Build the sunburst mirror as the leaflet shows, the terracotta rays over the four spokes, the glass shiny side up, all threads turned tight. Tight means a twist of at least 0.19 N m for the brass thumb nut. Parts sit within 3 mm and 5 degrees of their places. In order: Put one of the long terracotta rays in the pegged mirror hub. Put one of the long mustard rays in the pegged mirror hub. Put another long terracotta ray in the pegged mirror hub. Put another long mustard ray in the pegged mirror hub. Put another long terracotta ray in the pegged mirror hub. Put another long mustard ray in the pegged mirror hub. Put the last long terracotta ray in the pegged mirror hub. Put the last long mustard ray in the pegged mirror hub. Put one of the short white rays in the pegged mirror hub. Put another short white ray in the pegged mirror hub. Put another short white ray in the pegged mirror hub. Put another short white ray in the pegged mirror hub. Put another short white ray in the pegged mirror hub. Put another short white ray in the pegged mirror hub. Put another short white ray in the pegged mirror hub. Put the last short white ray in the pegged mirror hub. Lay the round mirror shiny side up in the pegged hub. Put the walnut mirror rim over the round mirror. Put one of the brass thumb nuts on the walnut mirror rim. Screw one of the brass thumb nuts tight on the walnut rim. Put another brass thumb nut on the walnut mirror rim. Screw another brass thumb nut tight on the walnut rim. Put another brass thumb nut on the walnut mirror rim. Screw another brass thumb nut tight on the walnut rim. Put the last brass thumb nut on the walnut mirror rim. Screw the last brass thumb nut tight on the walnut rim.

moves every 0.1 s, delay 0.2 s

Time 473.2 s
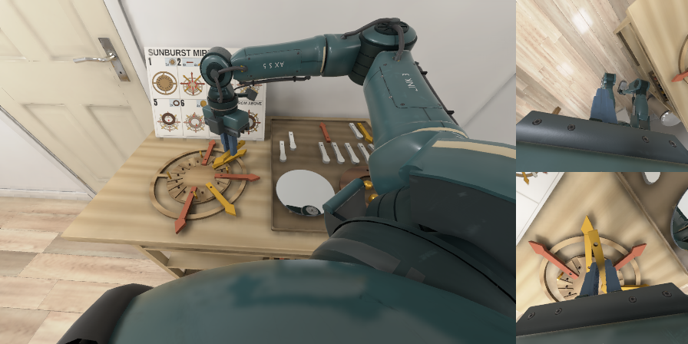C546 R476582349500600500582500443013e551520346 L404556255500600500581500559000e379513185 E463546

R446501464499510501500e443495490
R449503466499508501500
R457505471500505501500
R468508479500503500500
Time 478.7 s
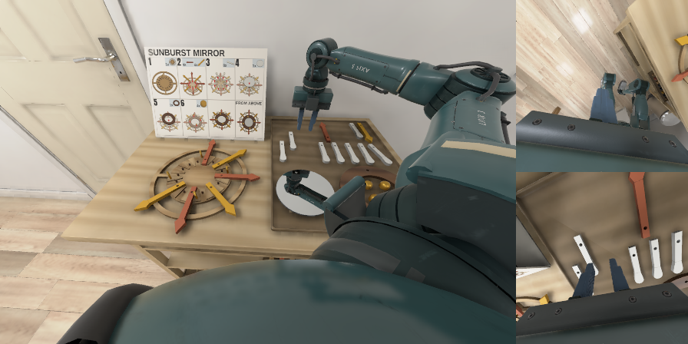C546 R542583386500600500599500486028e593534330 L404556255500600500581500559000e379513185 E463546

R532514521501496499500
R520512514
R510508508e496495502
R504505504e499496501
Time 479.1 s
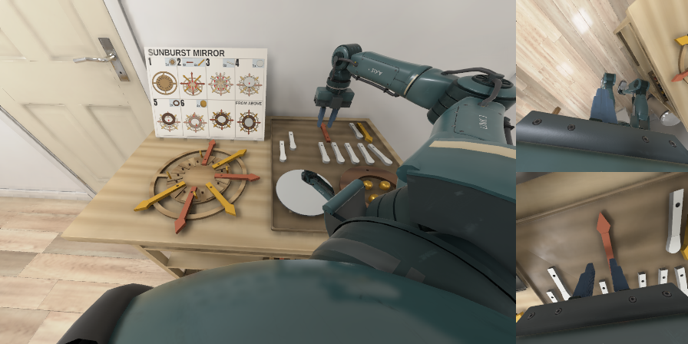C546 R562588397499600500600501495028e594536329 L404556255500600500581500559000e379513185 E463546

R501502502
R501502500500500500500
hold
hold
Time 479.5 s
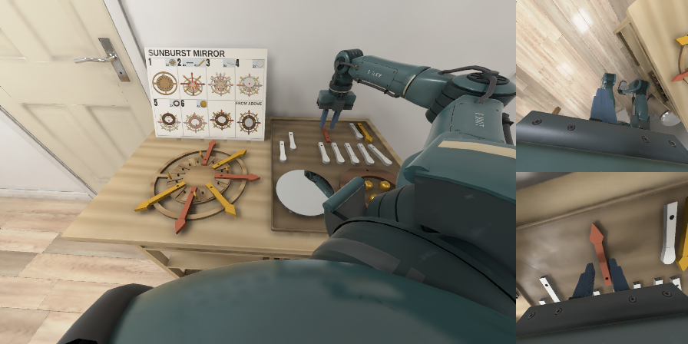C545 R565591400500600500600500496028e593535329 L404556255500600500581500559000e379513185 E463546

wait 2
R500504500
R500508500500499500500
R500511500
R500512500
